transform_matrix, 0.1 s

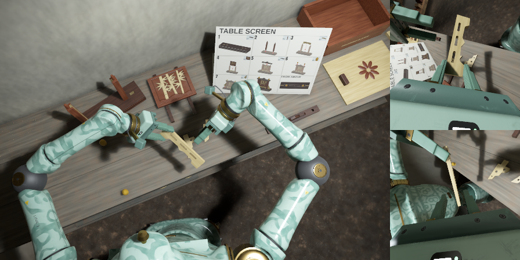R 462 -148 276, -38 66 -65, 60 -35 -71, 39. L 490 -37 254, -8 -71 -70, -37 67 -64, 39. Base. Camera 233 -112 1212, 26 -2 -96, -10 -100 0
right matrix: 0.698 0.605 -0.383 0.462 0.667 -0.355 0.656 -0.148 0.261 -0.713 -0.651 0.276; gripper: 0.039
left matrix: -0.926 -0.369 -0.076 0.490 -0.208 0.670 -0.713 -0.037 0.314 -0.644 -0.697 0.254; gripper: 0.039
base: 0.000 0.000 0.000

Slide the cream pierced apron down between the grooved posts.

right matrix: 0.702 0.603 -0.379 0.453 0.663 -0.357 0.658 -0.142 0.261 -0.713 -0.651 0.266
left matrix: -0.925 -0.371 -0.078 0.490 -0.208 0.668 -0.714 -0.037 0.317 -0.645 -0.695 0.254; gripper: 0.029
